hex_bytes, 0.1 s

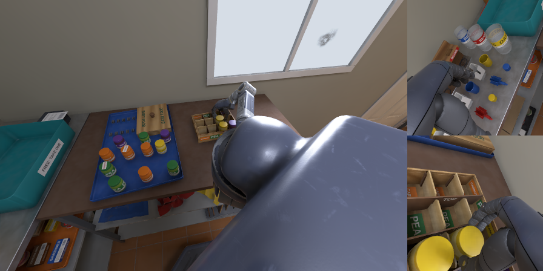R 99 579 684, -1 100 2, -86 -2 51, 48, tips 16 14 125, 25 77 126, 6 77 126, -10 43 56, -22 42 51. L -528 315 -151, 0 100 0, 90 0 -43, 96, tips 15 12 123, 21 -106 124, 4 -106 125, -13 -107 122, -28 -104 102. Base. Head -56 47. Camera 661, 0 73 68, 100 0 0

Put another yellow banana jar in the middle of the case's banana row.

81380D7928008008006958008008007FA8148008008138008017EB81B7FD7F9816800800800800800800000800800800800800800800800800800800800800800800800800800800800
